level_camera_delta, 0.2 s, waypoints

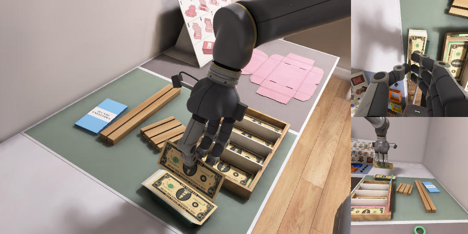R 82 458 467, -19 95 -24, 59 31 74, 0, tips 0 -10 174, 30 11 178, 0 12 178, -30 11 179. Camera 602, 6 60 79, 100 -10 0

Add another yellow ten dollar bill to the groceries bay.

R528470530499503499500t500501499i500500500m500494498r500500500
